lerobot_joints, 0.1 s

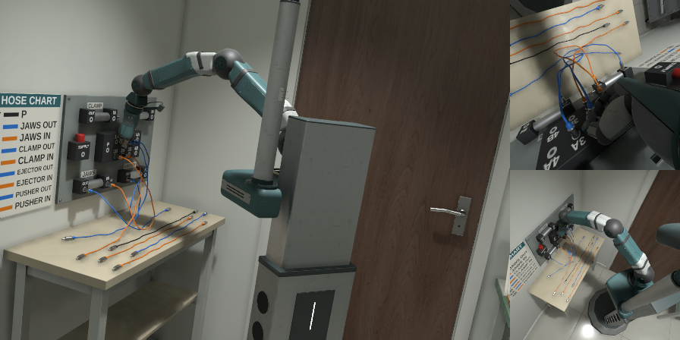R joints -33 47 67 47 -116, 657 340 295, 72 -18 -67, -51 52 -68, 0, tips 22 35 106, 19 58 107, 7 42 69. Torso joints 746. Base. Camera -1212 879 602, 85 -50 -18, -48 -86 15
{"j1.pos": -32.7, "j2.pos": 47.5, "j3.pos": 67.3, "j4.pos": 47.0, "j5.pos": -116.3, "grip.pos": 0, "thumb_x.pos": 22.0, "thumb_y.pos": 34.6, "thumb_z.pos": 106.5, "index_x.pos": 18.8, "index_y.pos": 57.8, "index_z.pos": 107.5, "middle_x.pos": 6.6, "middle_y.pos": 41.7, "middle_z.pos": 68.6, "t1.pos": 746.2, "forward.pos": 0.0, "left.pos": 0.0, "turn_left.pos": 0.0}

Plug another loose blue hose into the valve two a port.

{"j1.pos": -32.7, "j2.pos": 47.6, "j3.pos": 67.0, "j4.pos": 46.9, "j5.pos": -116.3, "grip.pos": 0, "thumb_x.pos": 20.5, "thumb_y.pos": 55.0, "thumb_z.pos": 93.4, "index_x.pos": 22.5, "index_y.pos": 38.8, "index_z.pos": 94.5, "middle_x.pos": 6.6, "middle_y.pos": 41.7, "middle_z.pos": 66.2, "t1.pos": 746.2, "forward.pos": 0.1, "left.pos": 0.0, "turn_left.pos": 0.0}
